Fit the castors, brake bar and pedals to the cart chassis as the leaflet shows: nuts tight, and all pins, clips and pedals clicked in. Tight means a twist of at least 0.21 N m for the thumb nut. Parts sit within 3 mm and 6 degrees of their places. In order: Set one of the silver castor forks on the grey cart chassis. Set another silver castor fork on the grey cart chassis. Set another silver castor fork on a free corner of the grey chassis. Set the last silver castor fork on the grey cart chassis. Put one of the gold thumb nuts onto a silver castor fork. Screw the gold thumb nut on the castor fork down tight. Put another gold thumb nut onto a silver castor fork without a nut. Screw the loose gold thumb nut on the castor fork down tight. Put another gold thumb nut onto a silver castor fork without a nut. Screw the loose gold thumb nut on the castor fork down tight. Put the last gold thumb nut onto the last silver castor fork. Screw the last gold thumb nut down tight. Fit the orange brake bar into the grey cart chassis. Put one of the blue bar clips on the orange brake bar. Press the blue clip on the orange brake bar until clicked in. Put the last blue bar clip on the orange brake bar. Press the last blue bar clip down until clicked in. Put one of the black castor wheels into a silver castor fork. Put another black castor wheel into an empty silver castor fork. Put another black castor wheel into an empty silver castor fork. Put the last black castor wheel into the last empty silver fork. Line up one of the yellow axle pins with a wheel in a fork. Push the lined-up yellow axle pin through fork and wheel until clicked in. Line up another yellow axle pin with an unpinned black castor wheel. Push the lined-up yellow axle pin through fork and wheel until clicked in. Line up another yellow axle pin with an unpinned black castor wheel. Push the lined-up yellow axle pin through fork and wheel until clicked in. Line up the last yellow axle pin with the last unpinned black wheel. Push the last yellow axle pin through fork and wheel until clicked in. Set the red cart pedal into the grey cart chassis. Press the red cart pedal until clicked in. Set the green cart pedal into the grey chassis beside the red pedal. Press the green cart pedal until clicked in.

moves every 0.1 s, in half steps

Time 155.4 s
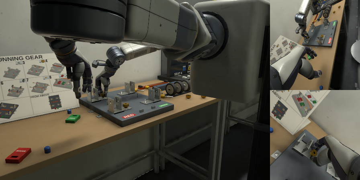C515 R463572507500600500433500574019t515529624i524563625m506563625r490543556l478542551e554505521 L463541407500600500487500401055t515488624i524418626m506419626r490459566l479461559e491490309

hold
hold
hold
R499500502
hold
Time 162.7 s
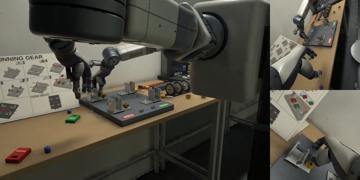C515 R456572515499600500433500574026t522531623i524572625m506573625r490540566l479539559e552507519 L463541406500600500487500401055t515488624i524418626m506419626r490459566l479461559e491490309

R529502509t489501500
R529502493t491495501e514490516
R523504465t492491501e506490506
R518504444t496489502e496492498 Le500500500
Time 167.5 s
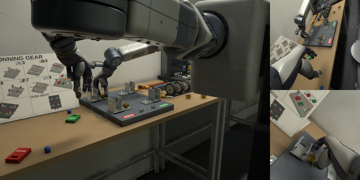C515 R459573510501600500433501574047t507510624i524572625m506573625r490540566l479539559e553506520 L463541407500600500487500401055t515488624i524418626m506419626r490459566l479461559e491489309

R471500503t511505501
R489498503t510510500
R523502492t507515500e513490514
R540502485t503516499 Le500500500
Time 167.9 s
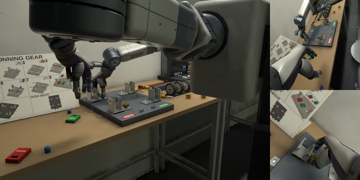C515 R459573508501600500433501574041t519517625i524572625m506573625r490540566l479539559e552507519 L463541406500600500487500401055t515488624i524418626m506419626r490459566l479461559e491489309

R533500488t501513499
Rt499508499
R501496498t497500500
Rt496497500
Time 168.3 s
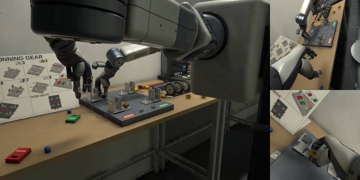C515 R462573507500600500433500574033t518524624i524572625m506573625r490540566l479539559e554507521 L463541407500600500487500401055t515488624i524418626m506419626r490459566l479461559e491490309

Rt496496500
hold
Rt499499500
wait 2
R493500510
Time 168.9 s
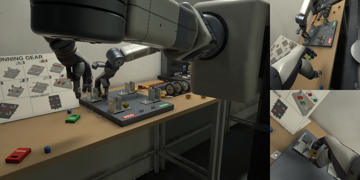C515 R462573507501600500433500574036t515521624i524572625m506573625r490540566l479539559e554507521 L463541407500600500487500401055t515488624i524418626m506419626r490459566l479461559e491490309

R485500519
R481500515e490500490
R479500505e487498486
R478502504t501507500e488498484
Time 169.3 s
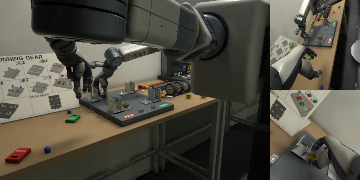C515 R459573509501600500433501574043t513514625i524572625m506573625r490540566l479539559e553507519 L463541406500600500487500401055t515488624i524418626m506419626r490459566l479461559e491490309

R476502507501500503500t503510499 Le500498500
R478502516t503512499
R483502520t502516498
R484492521t499516498
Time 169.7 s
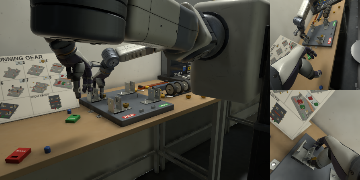C515 R455573510500600500433500574042t520516625i524572625m506573625r490540566l479539559e551508517 L463541406500600500487501401055t515488624i524418626m506419626r490459566l479461559e491490309

R486484518t496515498
R493478510t495509499
R502478501500496500500t497501500
R525486486500478500500t499494501e524480531
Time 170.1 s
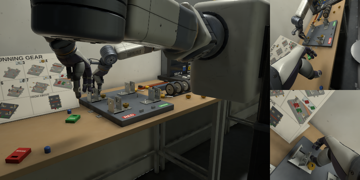C515 R454570512500600500432500574028t515530623i524572625m506573625r490540566l479539559e550506517 L463541407500600500487500401055t515488624i524418626m506419626r490459566l479461559e491490309

R547496475500460500500t500492501 Le500500500
R551508473500460500500
R537514481500472500500t500496501
R519522490498486499500
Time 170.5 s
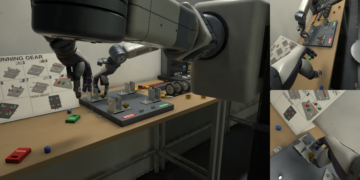C515 R462570508499600500418499557035t515522624i524572625m506573625r490540566l479539559e558504525 L464541407500600500487500401055t515488624i524418626m506419626r490459566l479461559e491490309

R505518496t500499500
R498514499
R500510500
hold
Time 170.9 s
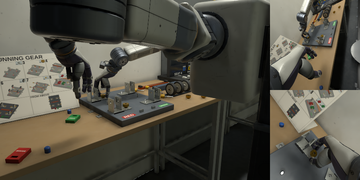C515 R462573507500600500416500555036t515521624i524572625m506573625r490540566l479539559e559505525 L463541407500600500487500401055t515488624i524418626m506419626r490459566l479461559e491490309

R500502500
hold
hold
hold
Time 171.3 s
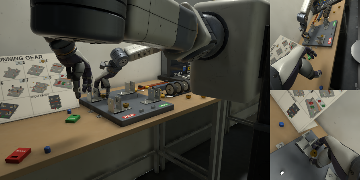C515 R462573507500600500416500555036t515521624i524572625m506573625r490540566l479539559e559506525 L463541407500600500487500401055t515488624i524418626m506419626r490459566l479461559e491490309

hold
Rt500505500i500496500m500495500
hold
Ri500496500m500495500
Rt500504500i500496500m500495500
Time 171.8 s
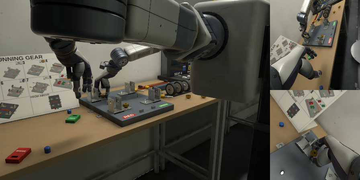C515 R462573507500600500416500555027t515526624i524568625m506568625r490540566l479539559e559506525 L463541407500600500487500401055t515488624i524418626m506419626r490459566l479461559e491490309

Rt500504500i500496500m500495500
Rt500499500i500496500m500495500
Ri500496500m500495500
Ri500498500m501500500
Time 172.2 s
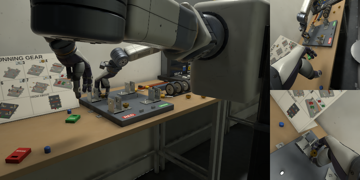C515 R462573507500600500416500555023t515525624i524564625m506563626r490540566l479539559e559505525 L463541407500600500487500401055t515488624i524418626m506419626r490459566l479461559e491490309

Rt501514497i499495498m500494497r500500499l500500499
R501500498t502527492i498490496m500489494r500500497l500500497
Rt503535486i497485494m499484492l501500497
Rt502526491i498488496m499488495r500500497
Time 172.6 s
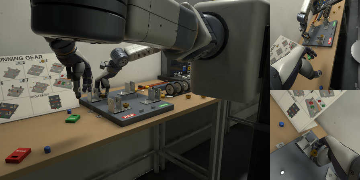C515 R463574507500600500416500555019t515529624i524563625m506563625r490540563l479539557e559506525 L463541407500600500487500401055t515488624i524418626m506419626r490459566l479461559e491490309

Rt502522493i498489497m499489496r500500497l501501498
Rl501501498
Rr500500497l500500498
Rr500500497l500500498
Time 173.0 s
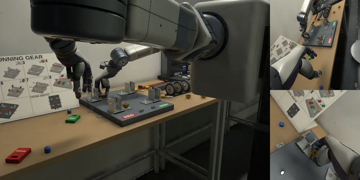C515 R462573507500600500416500555019t515528624i524563625m506562625r491540560l479540554e559505525 L463541407500600500487500401055t515488624i524418626m506419626r490459566l479461559e491490309

hold
Rt501522492r499501498l500501498
R500500500500506500500
R500500500500518500500
R500500500500528500500r500501499l500501499
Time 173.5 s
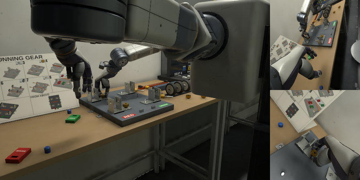C515 R462573507500600500419500558019t514528624i524563625m506563625r490541558l479541552e558506525 L463541407500600500487500401055t515488624i524418626m506419626r490459566l479461559e491490309

R500498500500532500500
R500498500501532498500
R500500500501532498500t505524492i498489496m500488494r500501499l500500499
R502500501500534500500t506527490i498488495m500486493
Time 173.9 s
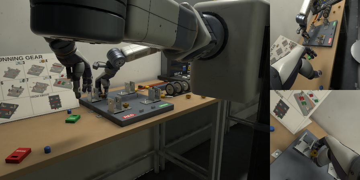C515 R462573507500600500433500574019t512529624i524562625m506563625r490542557l478542551e554506521 L463541407500600500487500401055t515488624i524418626m506419626r490459566l479461559e491490309

R502498501500534500500t507530489i498487495m500484493r500501499
R502498501500532500500t508532487i498486494m499484492
R502498501500532500500i497486495
R502498501500534500500
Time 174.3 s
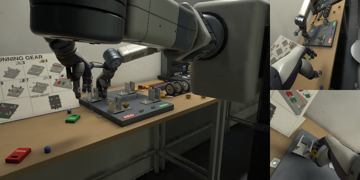C515 R462574507500600500451500587018t511529624i525561624m506563625r490543556l478542551e551508517 L463541407500600500487500401055t515488624i524418626m506419626r490459566l479461559e491490309

R502498501500534500500
R502498501500532500500e479516475
R502498501500532500500t511531487e482524474
R502498501501530498500e485526474
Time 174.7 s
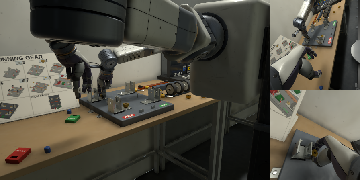C515 R462573507499600500471500596018t510529623i524561625m506564625r490543556l478542551e547511513 L463541407500600500487500401055t515488624i524418626m506419626r490459566l479461559e491490309

R502498501501522498500
R502498501500516500500e494518486
R502498501500512500500t513531487m499483492
R504498502500512500500
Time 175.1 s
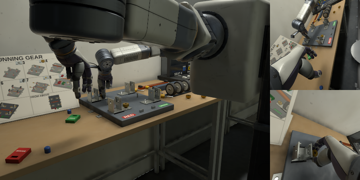C515 R462573507500600500482500598018t510529623i524562625m506564625r490543556l478542551e545514509 L463541407500600500487500401055t515488624i524418626m506419626r490459566l479461559e491489309

R502498501500512500500
R502498501500512500500
R502498501500512500500t514531487i497485494
R502498501500512500500
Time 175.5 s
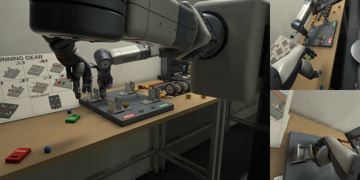C515 R462574507500600500489500599018t511529623i524562625m505563625r490543556l478542551e544515507 L463541407500600500487500401055t515488624i524418626m506419626r490459566l479461559e491489309

R502498501500512500500
R502498501500512500500
R502498501500512500500
R502498501500512500500
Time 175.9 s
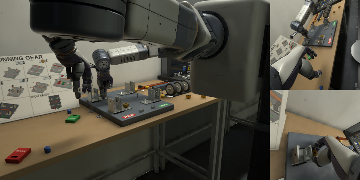C515 R462574507500600500496500600018t511529624i524562625m505563625r490543556l478542551e543515505 L463541407500600500487500401055t515488624i524418626m506419626r490459566l479461559e491489309

Rt514532486
hold
hold
Rt508517495i498492497m501492497
Rt500499500i500499500m501500500
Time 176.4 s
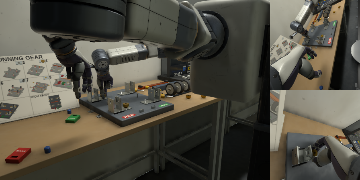C515 R462573507500600500499500600019t511529624i525562625m505563625r490543556l478542551e543515505 L463541407500600500487500401055t515488624i524418626m506419626r490459566l479461559e491489309

Rt500498500i500502500m500502500
Rt500496500i500504500m499504500
Rt502494500i500508500m499508500r500499502l500499501
Rt503494500i499508500m501506500r500497503l501497503
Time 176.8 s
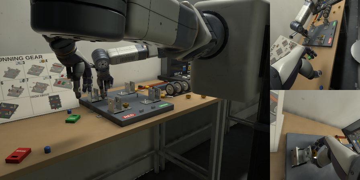C515 R463573507500600500500500600030t512523624i525568625m504569625r490542557l478541551e543515505 L463541407500600500487500401055t515488624i524418626m506419626r490459566l479461559e491489309

Rt503497500i499505500r500498506l501498505
Rm502501500r500499504
Rr500500503
Rr500500502l500501503
Rr500500502
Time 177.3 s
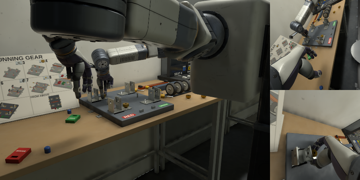C515 R462573507500600500500500600035t514522624i524571625m506571625r490540562l478539556e542515505 L463541407500600500487500401055t515488624i524418626m506419626r490459566l479461559e491489309

Rr500500502l500500502
R499500502500494500500r500500502l500500501
R499500502500482500500r500500502l500500501
R500500504500464500500r500500502l501500501
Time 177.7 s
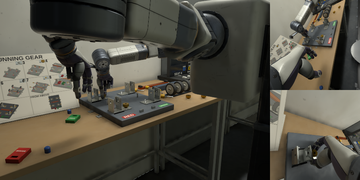C515 R462573507500600500495500600035t514522624i524571625m506571625r490540565l478540558e543515506 L463541406500600500487500401055t515488624i524418626m506419626r490459566l479461559e491489309

R501500503500446500500
R501500503500432500500e542488561
R501500498500420500500l500499500
R501500498500418500500
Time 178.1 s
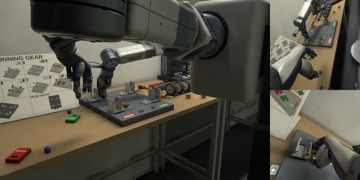C515 R462573508500600500454500589035t514522624i524571625m506571625r490540566l479540559e551513516 L463541407500600500487500401055t515488624i524418626m506419626r490459566l479461559e491489309

R501498498500422500500
R502498501500436500500e537490540
R500500500500456500500
R500500500500474500500
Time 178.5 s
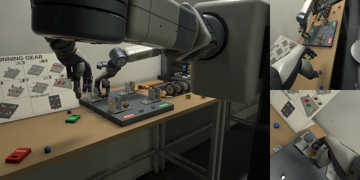C515 R463573508500600501421500561035t514522624i524571625m506571625r490540566l479539559e559512525 L463541407500600500487500401055t515488624i524418626m506419626r490459566l479461559e491490309

R500500500500486500500
R500500500499492502500
hold
hold
